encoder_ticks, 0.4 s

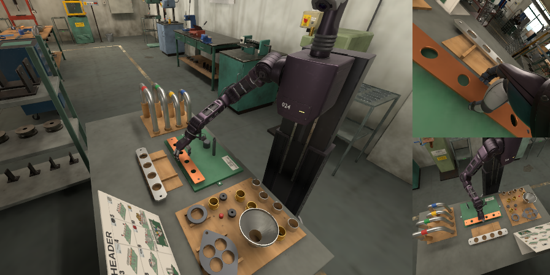R joints -21 47 2 97 33 -40 22, 368 -398 31, 0 2 -100, 98 -19 0, 50, tips 13 9 105, 19 71 105, 5 71 105, -8 36 47, -18 35 42. Torso joints 761. Base. Camera 785 266 741, -53 -60 -60, -76 65 1
1809,2578,2071,3149,2419,1598,2302,50,13,9,105,19,71,105,5,71,105,-8,36,47,-18,35,42,761,0,0,2048

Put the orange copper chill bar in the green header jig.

1818,2569,2061,3131,2414,1611,2295,35,16,46,94,18,51,102,4,52,100,-8,36,47,-18,35,42,762,0,0,2048
